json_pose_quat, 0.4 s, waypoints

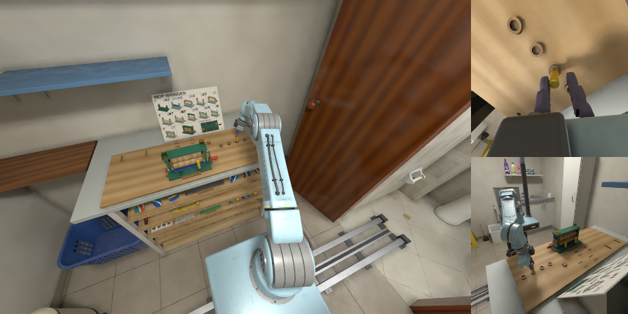R 758 -132 932, 16 30 -94, 87 -49 -1, 25. Base. Camera 16 156 1544, 65 -25 -72, -35 -94 0
{"arm": {"position": [0.758, -0.132, 0.932], "rotation": [0.089, -0.851, -0.497, -0.144], "gripper": 0.025}, "base": [0.000, 0.000, 0.000]}

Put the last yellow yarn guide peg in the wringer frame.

{"arm": {"position": [0.758, -0.132, 0.933], "rotation": [0.089, -0.851, -0.497, -0.145], "gripper": 0.001}}
